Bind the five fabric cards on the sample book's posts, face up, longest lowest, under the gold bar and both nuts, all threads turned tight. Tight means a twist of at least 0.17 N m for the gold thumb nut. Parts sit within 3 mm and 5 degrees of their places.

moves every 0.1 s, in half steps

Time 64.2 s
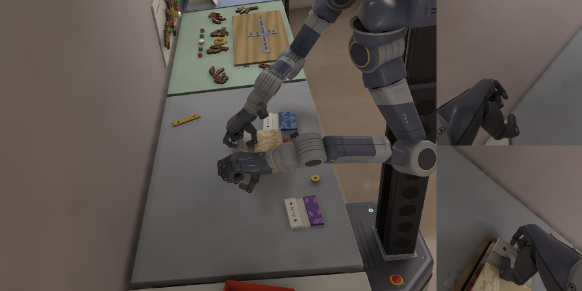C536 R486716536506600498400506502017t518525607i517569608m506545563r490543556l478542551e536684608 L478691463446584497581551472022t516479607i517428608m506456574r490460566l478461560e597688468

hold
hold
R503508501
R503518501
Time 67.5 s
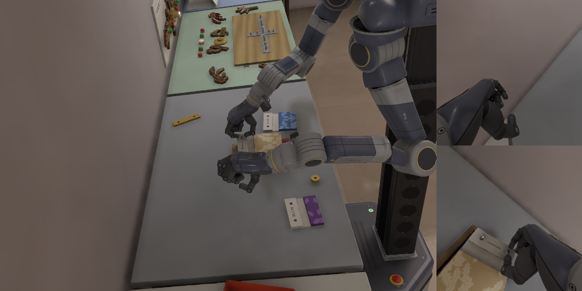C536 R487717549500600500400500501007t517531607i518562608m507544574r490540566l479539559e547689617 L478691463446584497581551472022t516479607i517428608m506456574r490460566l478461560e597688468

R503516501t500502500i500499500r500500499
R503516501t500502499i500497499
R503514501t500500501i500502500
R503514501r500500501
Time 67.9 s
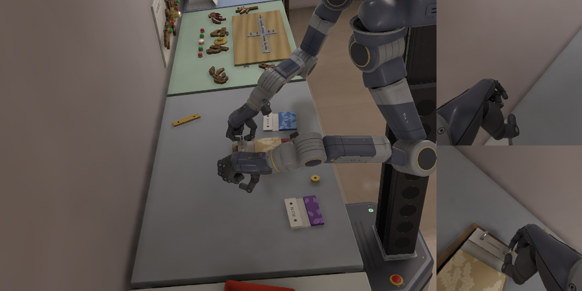C536 R487721549500600500400500501003t518534606i518559607m507544574r490540566l479539559e549689617 L478691463446584497581551472022t516479607i517428608m506456574r490460566l478461560e597688468

R501514502i500502501
R501514502
R503514501t500500499
R503512501
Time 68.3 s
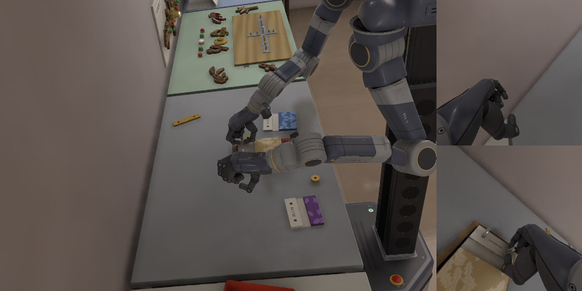C536 R487724549500600500400500501005t518533607i518561608m507544574r490540566l479539559e551690617 L478691463446584497581551472022t516479607i517428608m506456574r490460566l478461560e597688468

R503506501
hold
R503502501
Ri499500500
R503500501t500495501i499505501
R503490501t499490500i497513500
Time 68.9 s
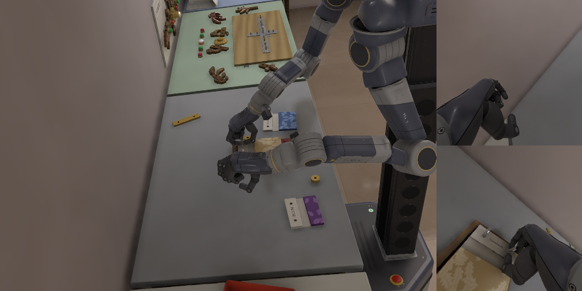C536 R487725549500600500400500501005t518532606i518561607m507544574r490540566l479539559e551690617 L478691463446584497581551472022t516479607i517428608m506456574r490460566l478461560e597688468

R501472502i497515500
R501444502t499493500i499508499e468488502
R504426505i500501500e462484503
R516422522498500505500i500497500e489492509
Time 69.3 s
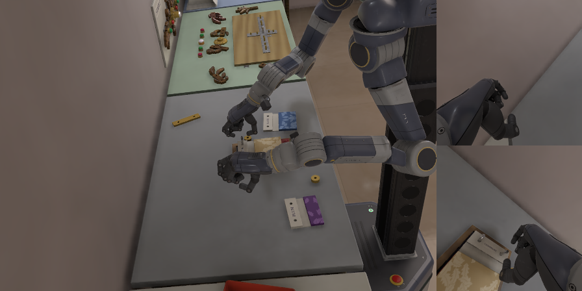C536 R487714550500600500400500501022t517522606i516574607m507544574r490540566l479539559e546688617 L478691463446584497581551472022t516479607i517428608m506456574r490460566l478461560e597688468

R529432538498502510500
R534460544498504510500
R531484541499504507500e568522506
R528496540499502507500e584524497
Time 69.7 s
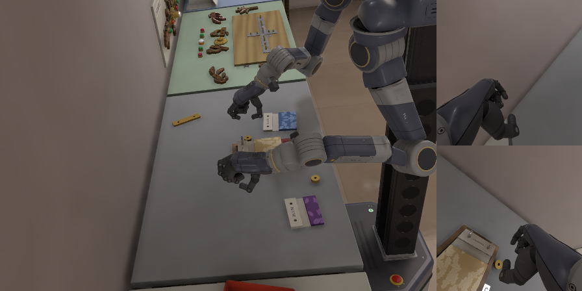C536 R493705558493600498400493503021t517522607i517572607m507544574r490540566l479539559e556691620 L478691463446584497581551472022t516479607i517428608m506456574r490460566l478461560e597688468

R527496538499502507500e582518500
R527496538499502507500e558504523
R531502548500504504500e522480571
R538514558e505460604
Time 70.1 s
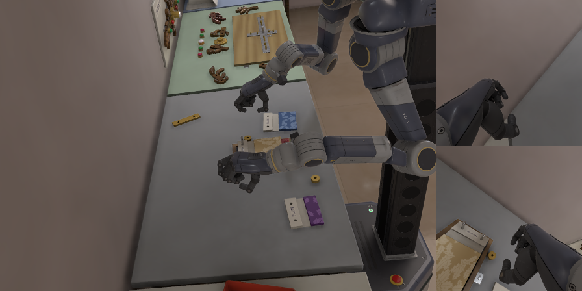C536 R498704567488599497401488505021t517522607i517572607m507544574r490540566l479539559e568692627 L478691463446584497581551472022t516479607i517428608m506456574r490460566l478461560e597688468

R543524565501504497500e513448607
R548536571501506491500e528442601
R552552571502506484500e536440589
R541568556502504480500e531456558
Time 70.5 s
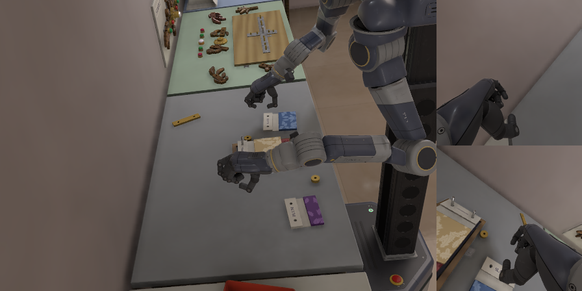C536 R507710580491600498401491509021t517522607i517572607m507544574r490540566l479539559e573679649 L478691463446584497581551472022t516479607i517428608m506456574r490460566l478461560e597688468

R525572537502502480500
R510556518500502485500
R502536506501500491500
R502516499500500496500
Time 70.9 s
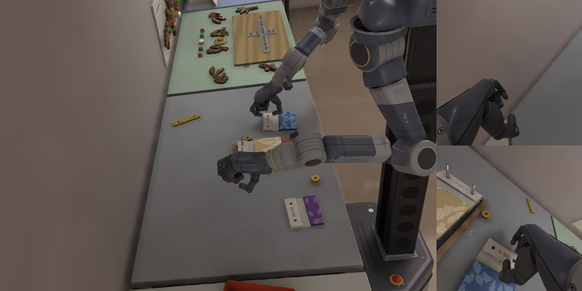C536 R512724587504600499401504510021t517522607i517572607m507544574r490540566l479539559e576676653 L478691463446584497581551472022t516479607i517428608m506456574r490460566l478461560e597688468

R502504499
hold
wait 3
R502498499
hold
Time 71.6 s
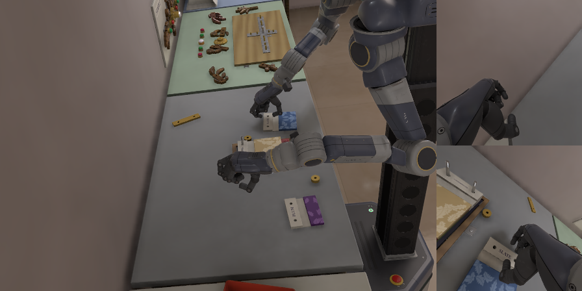C536 R512725587505600499401505510021t517522607i517572607m507544574r490540566l479539559e576676653 L478691463446584497581551472022t516479607i517428608m506456574r490460566l478461560e597688468

hold
R502500499
R502506499
R502514499
R500520500
